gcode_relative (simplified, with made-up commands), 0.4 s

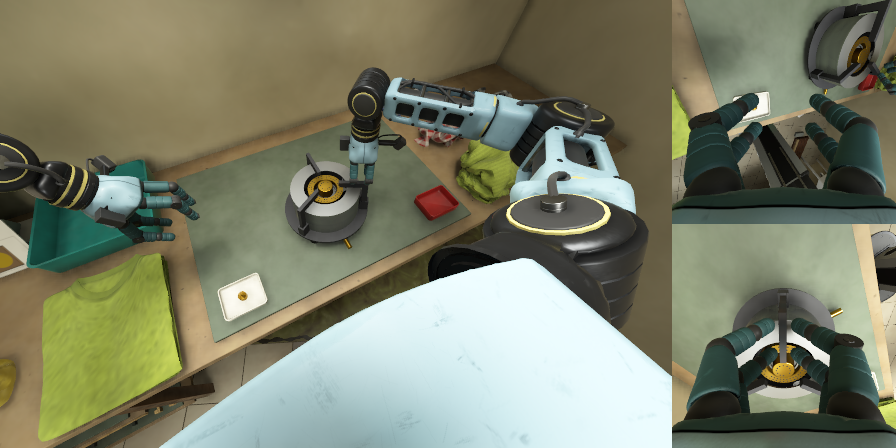R 434 -332 182, 0 -1 -100, -80 60 0, 16, tips 19 -17 130, 19 15 129, -19 15 129, -19 -15 129. L 488 75 265, -5 -47 -88, -10 -88 47, 52, tips 19 34 131, 19 -34 131, -19 -34 131, -19 34 131. Base. Head -34 59. Camera 110 -39 664, 43 -29 -86, -56 -83 0

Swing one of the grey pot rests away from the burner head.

T1 G91 G1 X-0.1 Y0.4 Z-0.2 A0.0 B0.0 C0.0 S25.2
T1 M100 (thumb) 0.0 -3.2 1.4
T1 M100 (index) 0.0 5.8 2.0
T1 M100 (middle) 0.0 5.8 2.0
T1 M100 (ring) 0.0 -5.8 2.0
T2 G91 G1 X-0.2 Y0.5 Z0.3 A0.0 B0.0 C0.0 S52.6
